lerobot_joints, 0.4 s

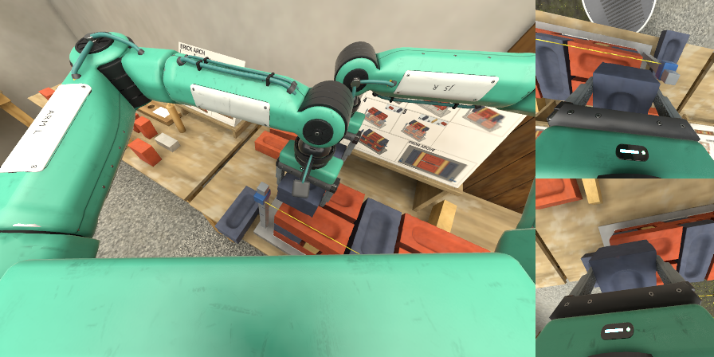R joints 104 45 -96 121 -80 88 107, 477 -170 366, 0 0 -100, -53 -85 0, 102. L joints 98 5 -87 118 99 -89 81, 343 -87 367, -2 0 -100, 53 85 0, 102. Torso joints 659. Base. Head -1 56. Camera 129 -4 738, 56 -1 -83, -1 -100 0
{"right_j1.pos": 103.6, "right_j2.pos": 45.3, "right_j3.pos": -96.3, "right_j4.pos": 121.3, "right_j5.pos": -80.2, "right_j6.pos": 88.1, "right_j7.pos": 107.1, "right_grip.pos": 93, "left_j1.pos": 98.1, "left_j2.pos": 4.7, "left_j3.pos": -86.9, "left_j4.pos": 117.6, "left_j5.pos": 99.4, "left_j6.pos": -89.5, "left_j7.pos": 81.3, "left_grip.pos": 93, "t1.pos": 659.3, "forward.pos": 0.0, "left.pos": 0.0, "turn_left.pos": 0.0, "pan.pos": -0.8, "tilt.pos": 55.9}

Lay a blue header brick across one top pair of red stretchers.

{"right_j1.pos": 103.1, "right_j2.pos": 46.0, "right_j3.pos": -96.6, "right_j4.pos": 121.4, "right_j5.pos": -81.0, "right_j6.pos": 87.8, "right_j7.pos": 106.5, "right_grip.pos": 84, "left_j1.pos": 97.7, "left_j2.pos": 4.2, "left_j3.pos": -87.5, "left_j4.pos": 117.4, "left_j5.pos": 98.2, "left_j6.pos": -88.9, "left_j7.pos": 81.5, "left_grip.pos": 84, "t1.pos": 659.6, "forward.pos": 0.1, "left.pos": 0.0, "turn_left.pos": 0.0, "pan.pos": -0.8, "tilt.pos": 55.9}
